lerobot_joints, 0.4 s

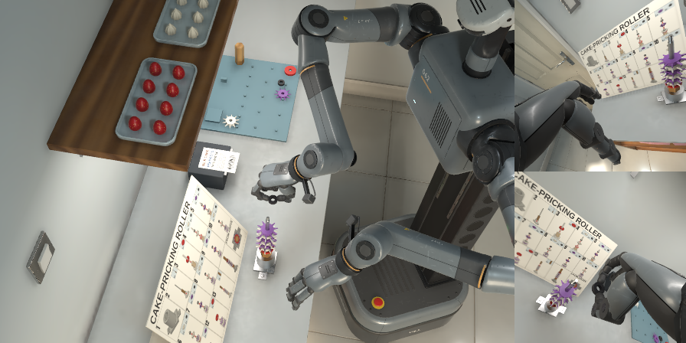R joints 98 30 -92 102 67 -92 127, 561 54 1078, 0 1 -100, 84 -54 0, 8, tips 17 28 107, 25 62 109, 6 45 63, -14 43 56. L joints 22 93 -35 131 50 -54 61, 530 301 1049, 1 0 -100, -100 0 -1, 96, tips 17 13 122, 29 -106 123, 6 -107 125, -18 -107 121. Torso joints 736. Base. Camera 841 835 2437, -16 -53 -83, -96 28 1
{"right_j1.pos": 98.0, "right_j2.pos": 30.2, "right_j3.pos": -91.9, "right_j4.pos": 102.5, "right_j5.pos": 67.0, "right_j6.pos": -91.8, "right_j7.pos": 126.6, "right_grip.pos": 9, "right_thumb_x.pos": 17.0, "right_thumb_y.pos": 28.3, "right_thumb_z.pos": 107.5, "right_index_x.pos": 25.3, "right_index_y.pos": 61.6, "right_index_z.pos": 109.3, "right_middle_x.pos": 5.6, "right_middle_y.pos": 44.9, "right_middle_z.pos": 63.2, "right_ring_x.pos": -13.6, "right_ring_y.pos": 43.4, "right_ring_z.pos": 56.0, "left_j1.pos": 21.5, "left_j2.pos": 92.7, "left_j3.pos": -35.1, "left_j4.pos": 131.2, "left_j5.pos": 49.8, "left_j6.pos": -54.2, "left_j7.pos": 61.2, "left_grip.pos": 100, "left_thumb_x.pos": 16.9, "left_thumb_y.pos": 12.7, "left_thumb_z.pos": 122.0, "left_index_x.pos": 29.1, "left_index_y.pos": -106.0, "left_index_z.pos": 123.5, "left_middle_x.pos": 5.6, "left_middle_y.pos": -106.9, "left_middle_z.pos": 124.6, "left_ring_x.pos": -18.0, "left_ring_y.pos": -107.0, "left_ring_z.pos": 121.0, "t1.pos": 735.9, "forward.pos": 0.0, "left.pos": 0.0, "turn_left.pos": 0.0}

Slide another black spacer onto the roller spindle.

{"right_j1.pos": 98.2, "right_j2.pos": 26.5, "right_j3.pos": -91.6, "right_j4.pos": 97.4, "right_j5.pos": 66.9, "right_j6.pos": -91.4, "right_j7.pos": 125.2, "right_grip.pos": 0, "right_thumb_x.pos": 18.1, "right_thumb_y.pos": 32.1, "right_thumb_z.pos": 106.0, "right_index_x.pos": 25.3, "right_index_y.pos": 57.0, "right_index_z.pos": 107.5, "right_middle_x.pos": 5.6, "right_middle_y.pos": 45.1, "right_middle_z.pos": 63.8, "right_ring_x.pos": -13.4, "right_ring_y.pos": 43.5, "right_ring_z.pos": 56.0, "left_j1.pos": 21.5, "left_j2.pos": 92.8, "left_j3.pos": -35.0, "left_j4.pos": 131.2, "left_j5.pos": 49.9, "left_j6.pos": -54.1, "left_j7.pos": 61.2, "left_grip.pos": 100, "left_thumb_x.pos": 16.9, "left_thumb_y.pos": 12.7, "left_thumb_z.pos": 122.0, "left_index_x.pos": 29.1, "left_index_y.pos": -106.0, "left_index_z.pos": 123.5, "left_middle_x.pos": 5.6, "left_middle_y.pos": -106.9, "left_middle_z.pos": 124.6, "left_ring_x.pos": -18.0, "left_ring_y.pos": -107.0, "left_ring_z.pos": 121.0, "t1.pos": 735.9, "forward.pos": 0.0, "left.pos": 0.0, "turn_left.pos": 0.0}
